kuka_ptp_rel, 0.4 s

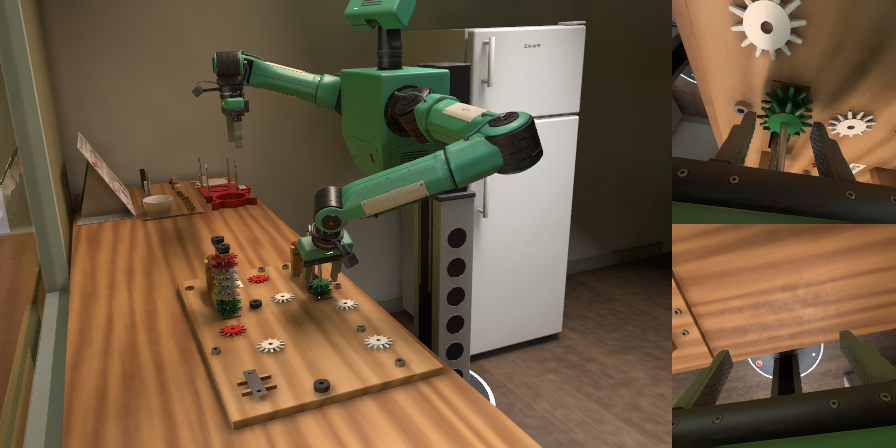R joints 107 32 -90 111 -73 94 -101, 494 -86 310, 0 0 -100, 0 -100 0, 110. L joints 52 90 -74 117 -73 59 -70, 410 408 62, 1 -45 -89, 100 6 -2, 56. Torso joints 685. Base. Camera 768 1620 580, -30 -91 -30, -94 33 -4

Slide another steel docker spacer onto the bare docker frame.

L: PTP_REL {A1 -0.13, A2 -0.05, A3 -0.10, A4 -0.20, A5 0.01, A6 -0.15, A7 -0.24}
L: GRIP(69.7)
